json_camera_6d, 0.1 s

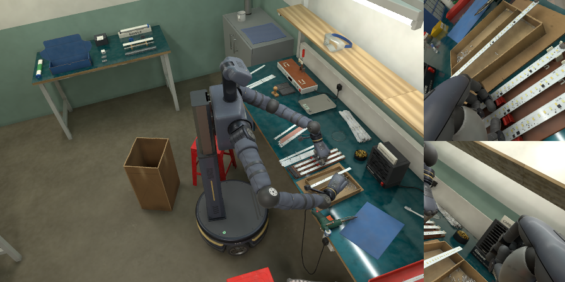R 659 205 1712, 54 10 83, 40 -90 -15, 0, tips 21 44 80, 17 48 124, 6 43 74, -10 41 66, -22 39 60. L 636 128 1969, 11 70 71, -39 -62 68, 4, tips 17 -33 107, 18 -59 108, 6 -45 66, -10 -42 59, -22 -40 53. Base. Camera 2293, -10 -71 -70
{"right": {"position": [0.659, 0.205, 1.712], "rotation": [-0.739, -0.414, 0.532, 0.400, -0.904, -0.149], "gripper": 0.000, "thumb": [0.021, 0.044, 0.080], "index": [0.017, 0.048, 0.124], "middle": [0.006, 0.043, 0.074], "ring": [-0.010, 0.041, 0.066], "little": [-0.022, 0.039, 0.060]}, "left": {"position": [0.636, 0.128, 1.969], "rotation": [-0.914, 0.352, -0.201, -0.389, -0.625, 0.677], "gripper": 0.004, "thumb": [0.017, -0.033, 0.107], "index": [0.018, -0.059, 0.108], "middle": [0.006, -0.045, 0.066], "ring": [-0.010, -0.042, 0.059], "little": [-0.022, -0.040, 0.053]}, "base": [0.000, 0.000, 0.000]}

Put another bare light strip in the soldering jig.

{"right": {"position": [0.659, 0.205, 1.712], "rotation": [-0.739, -0.414, 0.532, 0.400, -0.904, -0.148], "gripper": 0.000, "thumb": [0.021, 0.044, 0.080], "index": [0.017, 0.048, 0.124], "middle": [0.006, 0.044, 0.075], "ring": [-0.010, 0.041, 0.066], "little": [-0.022, 0.039, 0.060]}, "left": {"position": [0.636, 0.128, 1.969], "rotation": [-0.914, 0.352, -0.201, -0.389, -0.625, 0.677], "gripper": 0.003, "thumb": [0.017, -0.033, 0.107], "index": [0.018, -0.059, 0.108], "middle": [0.006, -0.045, 0.066], "ring": [-0.011, -0.042, 0.059], "little": [-0.021, -0.041, 0.054]}, "base": [0.000, 0.000, 0.000]}
